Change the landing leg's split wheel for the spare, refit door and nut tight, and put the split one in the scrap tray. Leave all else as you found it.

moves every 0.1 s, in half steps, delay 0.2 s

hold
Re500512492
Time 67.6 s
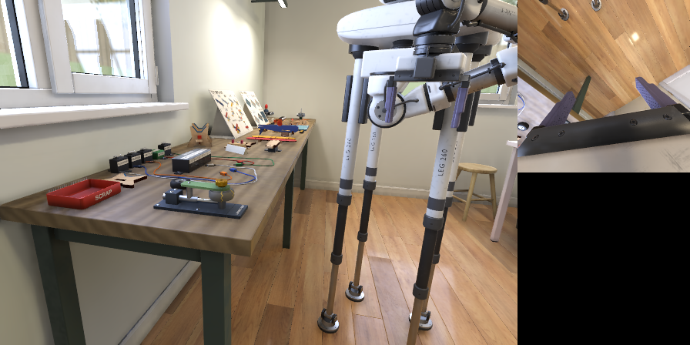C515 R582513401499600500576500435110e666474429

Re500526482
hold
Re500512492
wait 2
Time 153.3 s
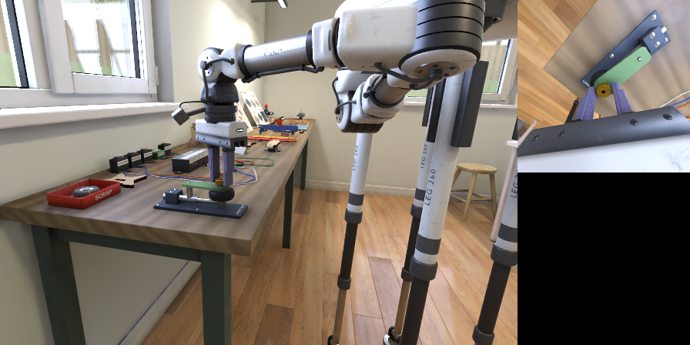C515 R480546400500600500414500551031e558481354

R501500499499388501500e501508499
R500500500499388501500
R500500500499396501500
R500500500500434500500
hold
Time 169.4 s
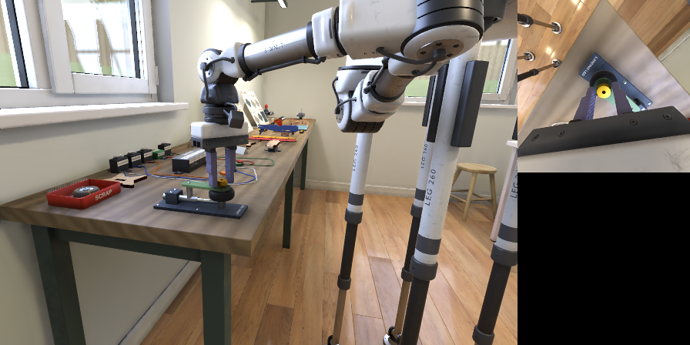C515 R480547400500600500423500436031e558475357

hold
hold
hold
R500500500500546500500
R500500500500594500500
R500500500501612499500e499542483
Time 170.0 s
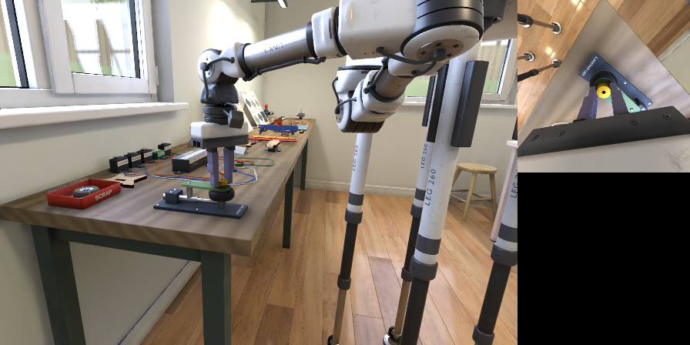C515 R480547400500600500416500446023e558476356

R500500500501610499500
R501500501501610499500
R501500501501612499500
R501500501501612499500e497542489
R501500501503612497500
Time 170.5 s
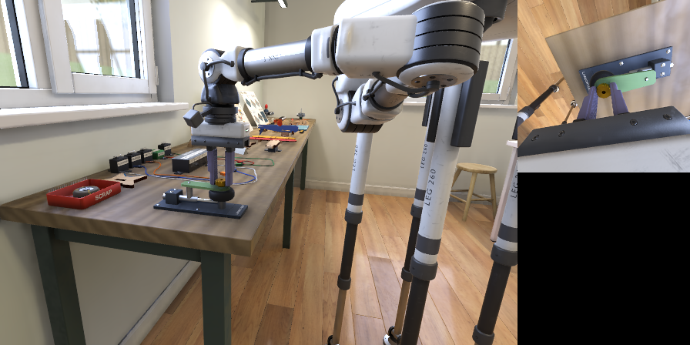C515 R480547400499600499411499545023e558486353

R501500501503612497500
R501500501501612499500
R501500501501612499500
R501500501501612499500
R501500501501612499500
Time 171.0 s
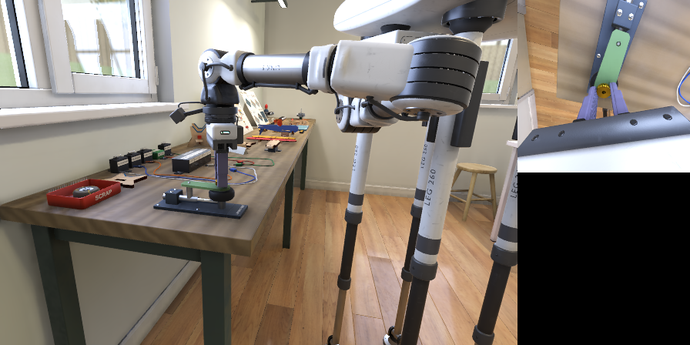C515 R480547400499600500494500600023e556495351

R501500501501612499500e491530498
R501500501500612497500
R501500501501612499500e497506500
R501500501501612499500e501490501
R503500500501612499500
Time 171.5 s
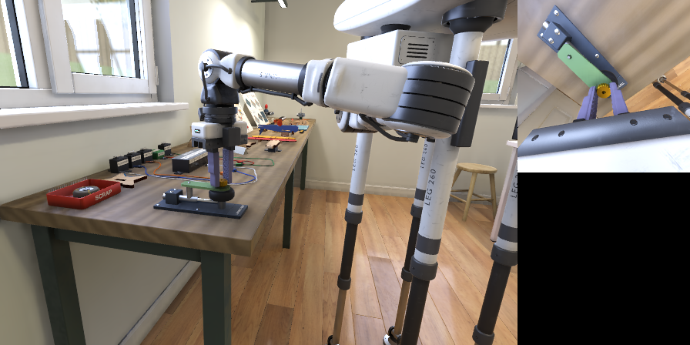C515 R480547400499600500583501556023e555501350

R501500501501612499500
R501500501501612496500e497492500
R500500500501612496500e500484500
R500500500500612497500
R500500500501612499500
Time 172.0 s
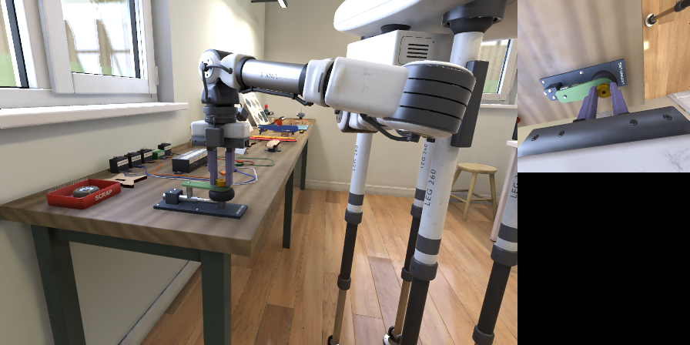C515 R480547400499600500590501457023e555500350

R500500500501612499500e497490503
R500500500500612497500
R500500500500612497500
R500500500501612499500
R499500501501606501510
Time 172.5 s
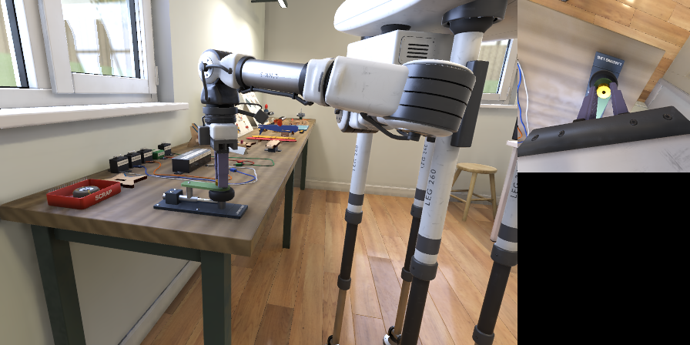C515 R481547400500600500509500400023e555502350

R499500501500568500508
R500500500500528500500
hold
hold
hold
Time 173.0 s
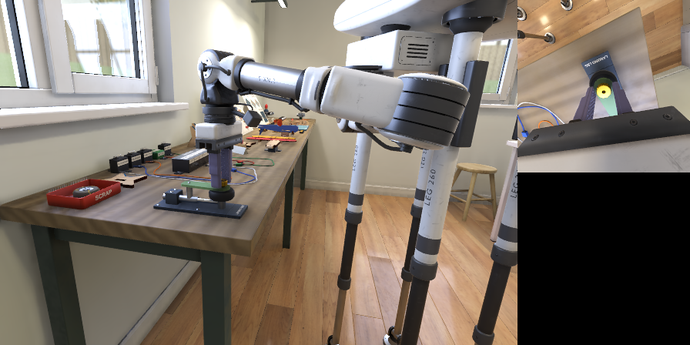C515 R481547400500600500459500409031e554505350

R500500500500454500500
R500500500500410500500
R500500500499392501500
R500500500497390500500e507466501
R500500500500390500500
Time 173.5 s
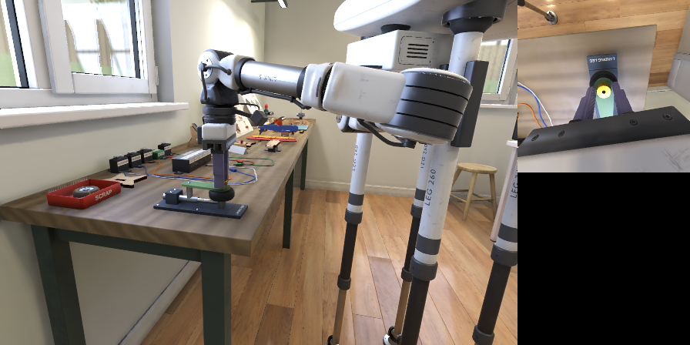C515 R480547400500600500511500401031e555502350

R500500500500390500500
R500500500500390500500
R500500500499390501500
R501500499499390501500
R501500501500390500500
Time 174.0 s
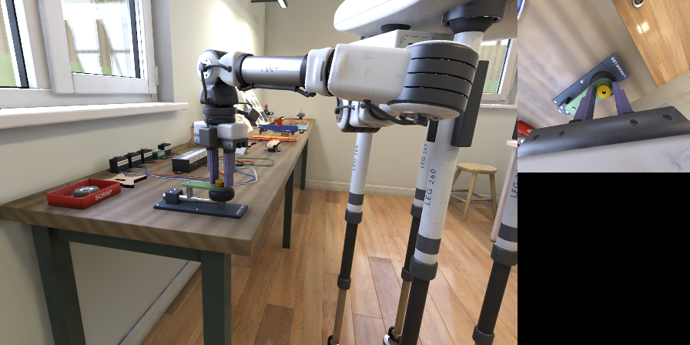C515 R480547400500600500590500457031e556494351

R500498500500390500500
R500500500499390501500
R500500500499390501500
R500500500500390500500
R500500500500390500500
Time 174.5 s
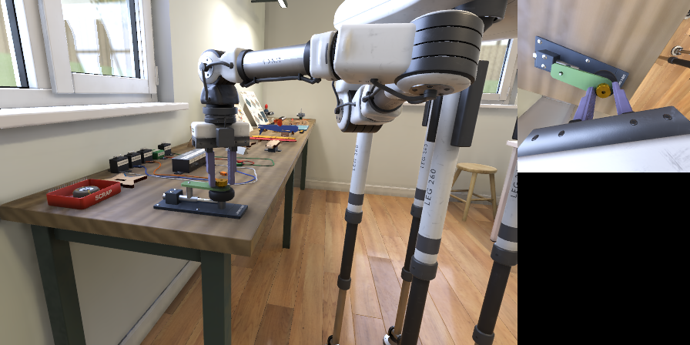C515 R481547400500600500584500555031e558485353

R500500500499390501500e502490504
R500498500499392501500e500496503
R500500500500392500500e500492503
R500500500500390500500e501502499
R500500500499390501500e499500501
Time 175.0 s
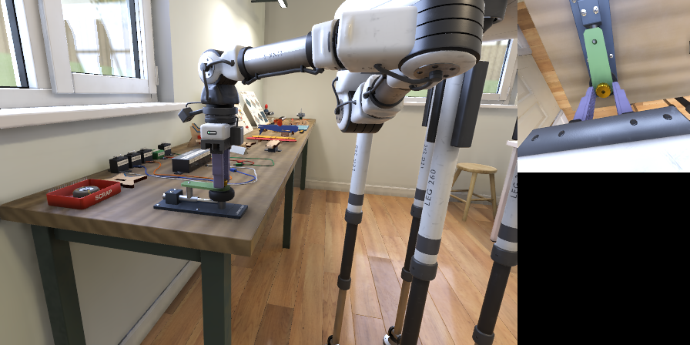C515 R481547400500600500497500600031e558480355

R500500500497390500500e497508497
R500500500497390500500e499502499
R497500500500390500500e499496501
R500500500500390500500e500502500
R500500500499390501500
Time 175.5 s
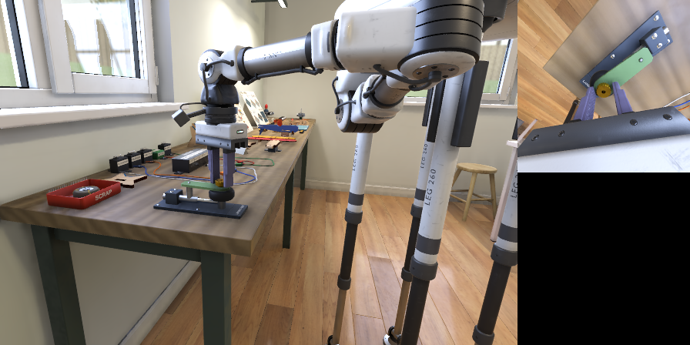C515 R480547400500600500413500550031e558481355

R500500500499398501500e503490503
R500498500500436500500e499502499
R500500500500476500500
hold
R500500500500500500468
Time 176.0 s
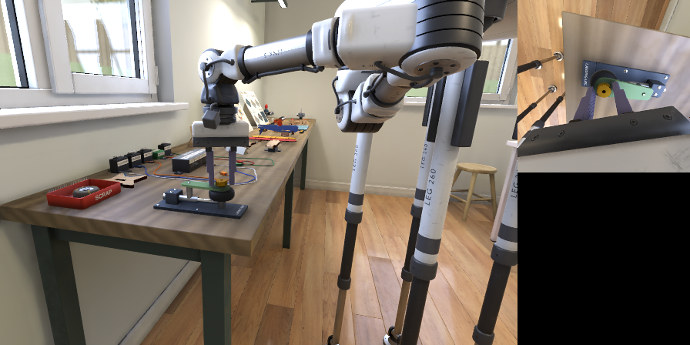C515 R480547400500600500402500482031e558481355

hold
hold
hold
hold
hold
hold
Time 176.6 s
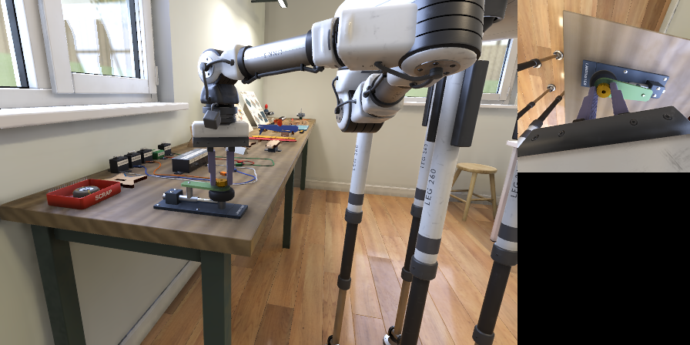C515 R480547400500600500402500482023e558480355

hold
R500500500500542500500
R500500500500586500500
R501502501501604499500
R501502501501604499500e491538492
R500502500501604499500
R500502500501604499500
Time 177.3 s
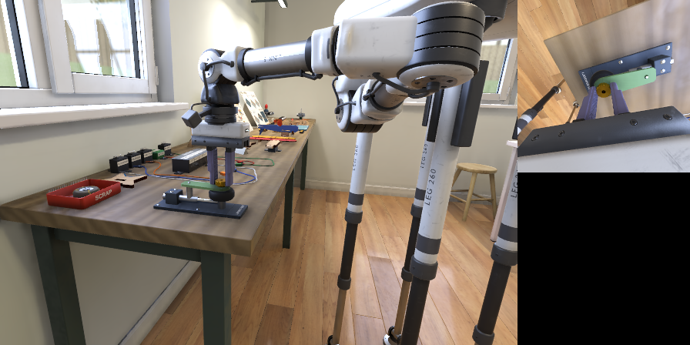C515 R480547400500600500412500547025e558487353

R500502500500604500500
R500502500500606500500
R500502500501604499500e490532496
R499502501501602499500
R500502503500606500500
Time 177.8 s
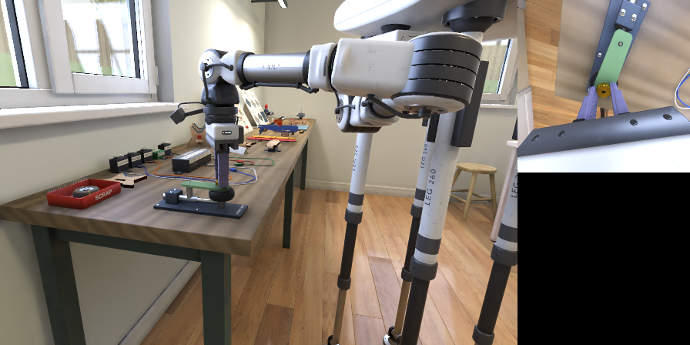C515 R481547400500600500487500599024e556495351

R501500501500606500500
R500500503501604499500
R499500501501604499500
R500500503503604500500e497510500
R501502501503604500500e506494500
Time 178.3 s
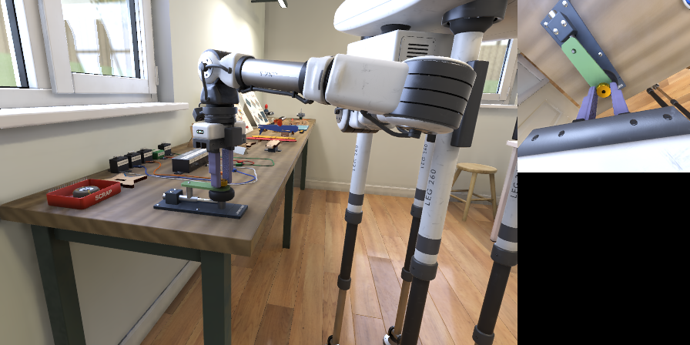C515 R480547400500600499573500569024e555501351

R501502501501606499500
R501500501501602499500
R501500501501590499500
R500500500501578499500e500482503
R500500500501570499500
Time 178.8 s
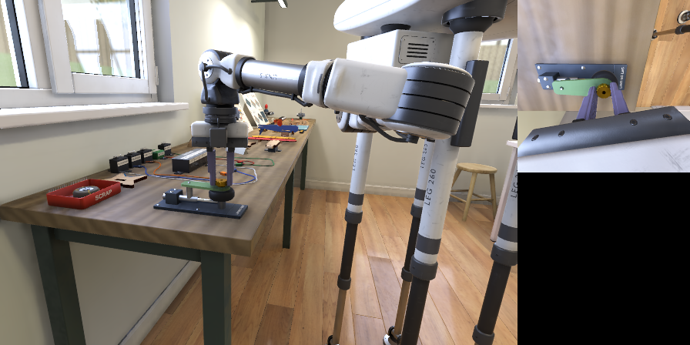C515 R480547400499600500599501485024e555502350

R500500500500570500500
R500500500500570500500
R500500500500570500500
R500500500501568499500
R500500500501564499500e499492501
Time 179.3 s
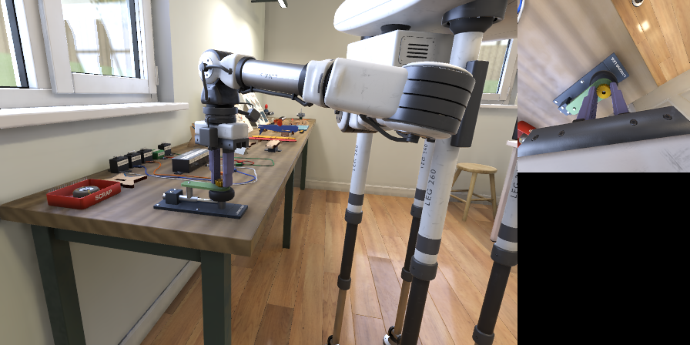C515 R481547400500600500571500430024e555502350

R500502500500542500500
R500500500499518501500
hold
hold
R500500500501528499500
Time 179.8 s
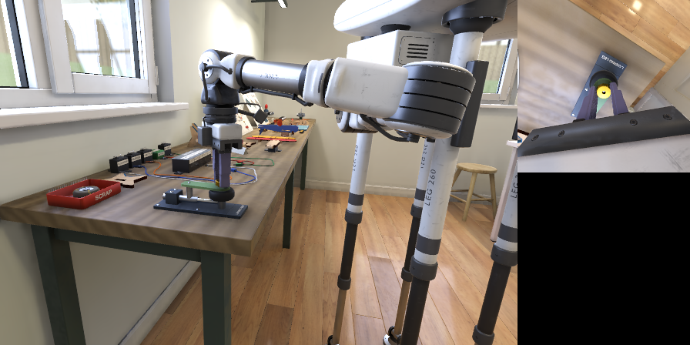C515 R481547400500600500546500411023e555501350

R500500500501552499500
R499500501500540500500
hold
hold
R500502500500504500517
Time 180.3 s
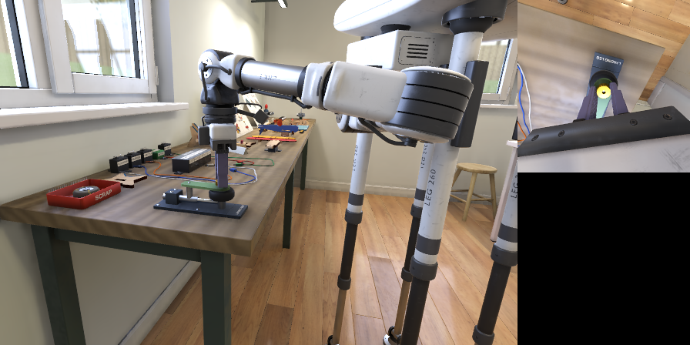C515 R481547400500600500524500403023e555503350

hold
hold
hold
hold
hold
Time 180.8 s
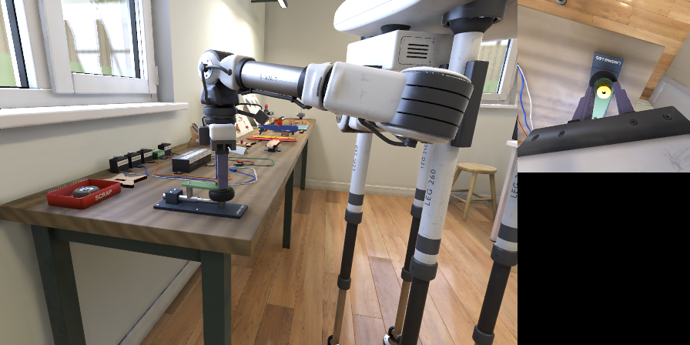C515 R481547400500600500523500403040e555503350

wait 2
R500486500500500500540
R500468500500498500540e503454506
R500440500500498500540e508426510
R501416501500500500540e508432510
R509406505500500500540
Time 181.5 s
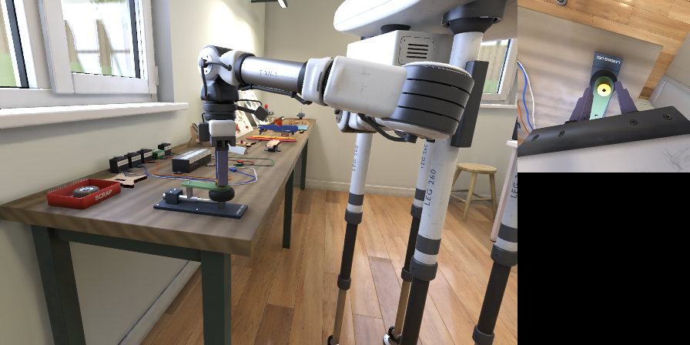C515 R481543400500600500523500403040e556495351

R516410509500500500540
R529432513500500500540
R538458518501500499530
R532480515
R523494510
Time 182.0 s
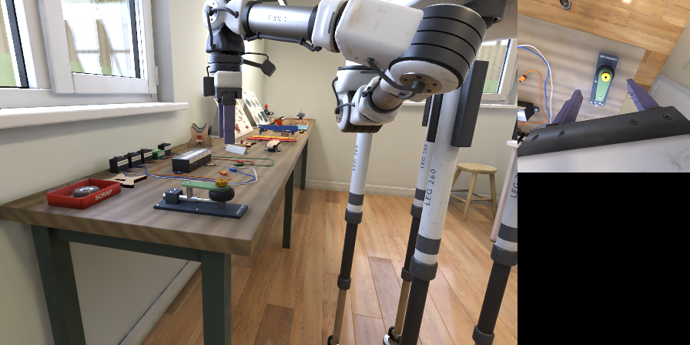C515 R485521402500600500523500403088e559484353

R512500505500500500500
hold
hold
hold
hold
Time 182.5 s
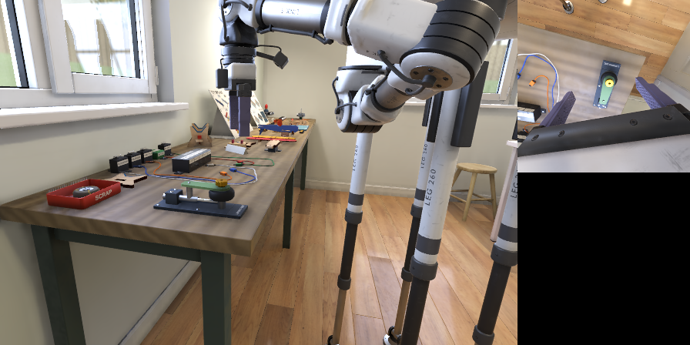C515 R490520404500600500523500403110e561484353

hold
hold
hold
hold
hold
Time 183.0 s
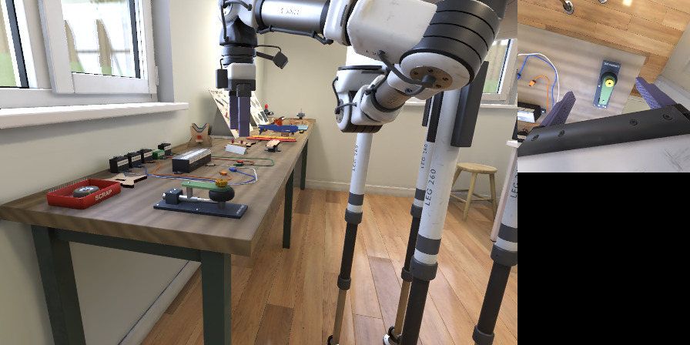C515 R490520404500600500523500403110e560484353

hold
hold
hold
hold
hold
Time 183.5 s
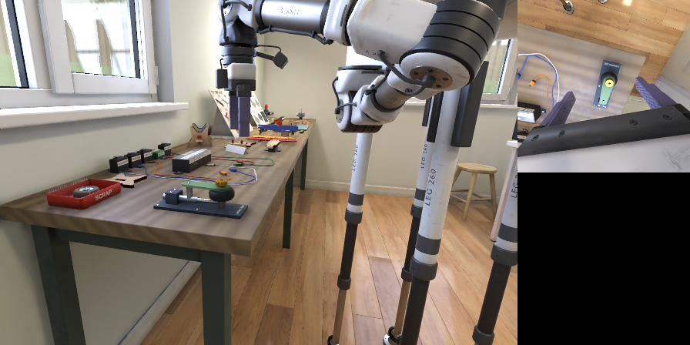C515 R490520404500600500523500403110e560484353

done
